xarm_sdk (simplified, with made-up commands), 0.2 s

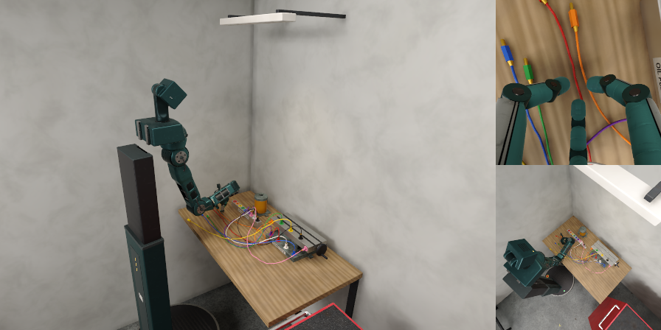R 446 151 923, 18 33 -93, 62 -77 -16, 24, tips 0 -20 152, 18 10 153, -18 10 152. Base. Camera -559 -1320 1940, 59 71 -37, 77 -64 2
arm.set_servo_cartesian([446.0, 151.4, 922.6, -170.3, -20.1, 35.3])
arm.set_gripper_position(140)
arm.move_thumb(0.0, -20.4, 152.2)
arm.move_index(17.7, 10.2, 152.9)
arm.move_middle(-17.8, 10.3, 152.4)
base.move(0.0, 0.0, 0.0)

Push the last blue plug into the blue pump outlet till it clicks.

arm.set_servo_cartesian([428.7, 167.9, 925.9, -158.3, -16.2, 28.5])
arm.set_gripper_position(139)
arm.move_thumb(0.0, -20.2, 152.2)
arm.move_index(17.2, 10.4, 152.8)
arm.move_middle(-17.6, 10.3, 152.4)
